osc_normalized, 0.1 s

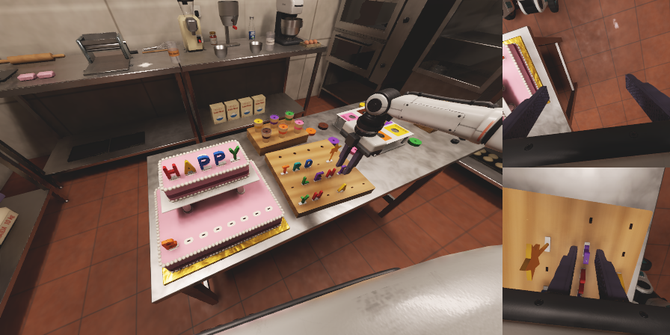R 475 -469 72, 0 0 -100, -100 -6 0, 30. L 392 411 320, 0 1 -100, 0 100 1, 128. Base. Head -15 48. Camera 146 -20 553, 65 -17 -74, -26 -97 0

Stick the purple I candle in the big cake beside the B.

[0.000, 0.000, 0.000, 0.000, 0.000, 0.000, 0.89, 0.000, 0.000, 0.000, 0.000, 0.000, 0.000, -1.00, 0.000, 0.000, 0.000, 0.000, 0.000]
